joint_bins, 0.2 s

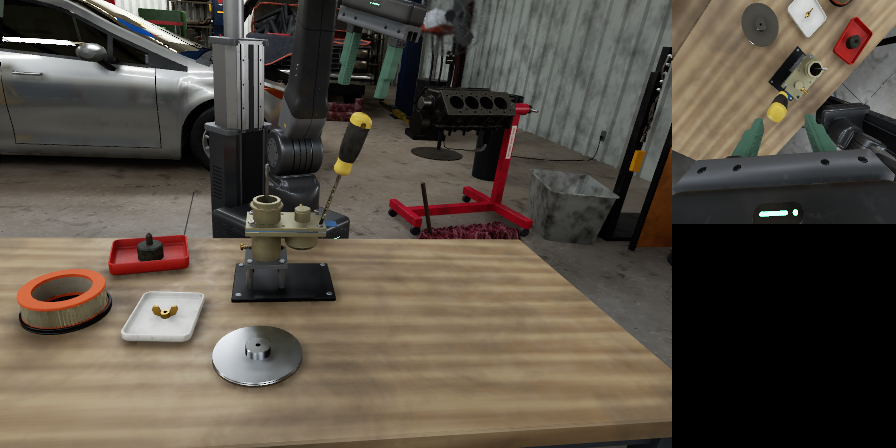R joints 23 24 54 -8 110 61, 448 -266 370, -18 -6 -98, -98 -6 19, 56. Torso joints 385. Base. Camera 863 -846 439, -56 73 -39, 77 63 7

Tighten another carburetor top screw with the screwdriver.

125 133 126 124 132 65 130 128 128 128 128
